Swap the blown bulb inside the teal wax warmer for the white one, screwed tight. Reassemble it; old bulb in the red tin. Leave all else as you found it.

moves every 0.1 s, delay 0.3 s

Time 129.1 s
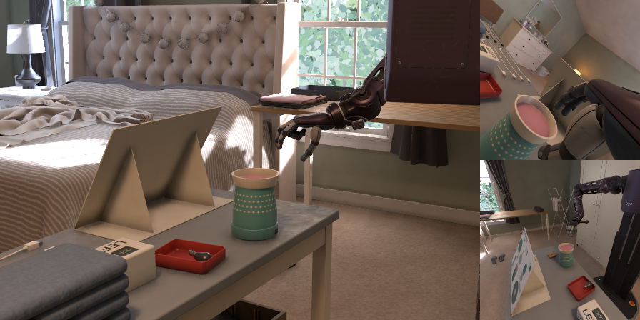C513 R530580620454589500411454500050t512508604i520570605m505571605r492534555l481534549e614506644

Rl500499501
hold
hold
hold
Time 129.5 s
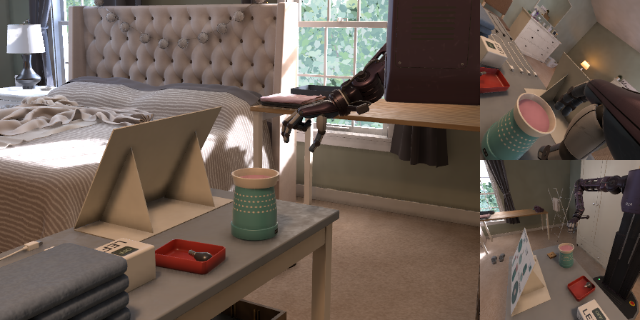C513 R534576620463593499407463499051t512507604i520570605m505571605r492534556l482534550e616500644

hold
hold
hold
hold
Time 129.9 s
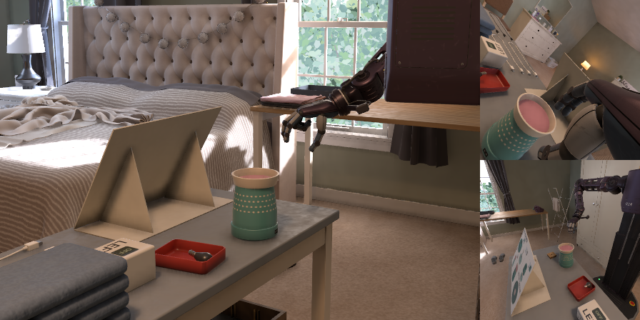C513 R534576620463593499407463499051t512507604i520570605m505571605r492534556l482533550e616500644

hold
hold
hold
hold
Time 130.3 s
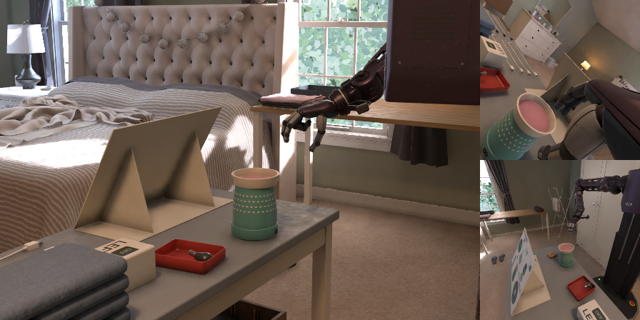C513 R534576620463593499407463499051t512507604i520570605m505571605r492534556l482533550e616500644

done
